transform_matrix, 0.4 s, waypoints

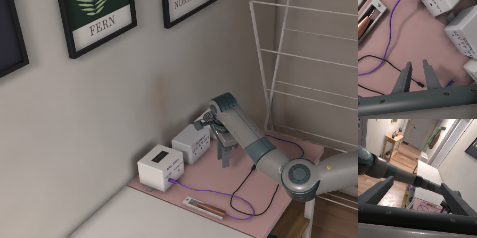R 352 126 1300, -8 95 -29, 93 18 31, 128. L 740 419 886, 16 -15 -98, 88 -44 21, 30. Camera -134 1446 1890, 62 -59 -52, -71 -70 -6
right matrix: -0.351 0.933 -0.085 0.352 0.246 0.179 0.952 0.126 0.904 0.313 -0.293 1.300; gripper: 0.128
left matrix: 0.458 0.875 0.156 0.740 0.887 -0.436 -0.154 0.419 -0.066 0.209 -0.976 0.886; gripper: 0.030

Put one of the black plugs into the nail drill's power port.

right matrix: -0.351 0.932 -0.084 0.352 0.245 0.179 0.953 0.125 0.903 0.314 -0.292 1.300
left matrix: 0.041 0.994 0.099 0.705 0.937 -0.004 -0.351 0.346 -0.348 0.107 -0.931 0.873
